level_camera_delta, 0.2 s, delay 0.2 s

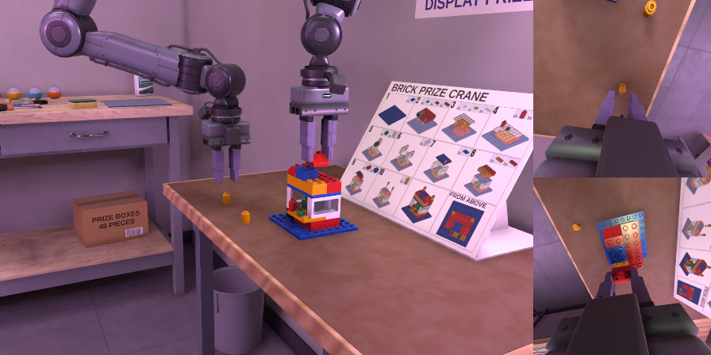R 95 182 875, 0 100 0, 91 0 41, 30. L -86 271 1049, 0 100 0, -89 0 -45, 26. Base. Camera 332, 0 25 97, 100 -1 0

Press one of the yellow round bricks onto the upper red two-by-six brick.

R497500501500495500490 L500500500
